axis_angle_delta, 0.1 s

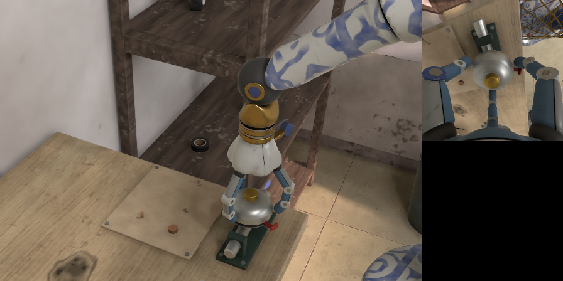R 442 116 92, 0 -1 -100, -85 52 0, 85, tips 0 -51 147, 44 26 147, -44 25 147. Camera 16 754 784, 51 -62 -59, -76 -65 3

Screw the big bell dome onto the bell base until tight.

position: 0.0 0.0 0.0; rotation: 0.00 0.00 1.00 24.0; thumb: 0.0 0.0 0.0; index: 0.1 0.0 0.0; middle: 0.0 0.0 0.0
